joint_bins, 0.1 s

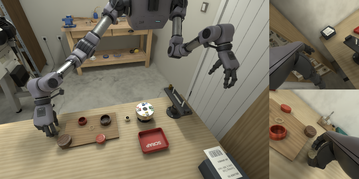R joints 37 42 42 54 -57 -37, 554 -654 22, 0 1 -100, 100 0 0, 40, tips 15 20 124, 23 74 125, 5 74 125, -11 40 66, -27 38 59. L joints 39 -16 95 -16 -97 -1, 618 176 219, 0 0 -100, -100 0 0, 96, tips 15 12 123, 26 -105 124, 5 -106 125, -11 -40 66, -27 -38 60. Torso joints 657. Base. Camera 1016 -390 600, -73 22 -65, 28 96 2

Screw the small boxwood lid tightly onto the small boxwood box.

130 127 124 128 129 126 106 128 128 128 128 128 128 128 128 128 128 128 128 128 128 128 128 128 128 128 128 128 255 128 128 128 128 128 128 128 128 128 128 128 128 128 128 128 128 128 128 128
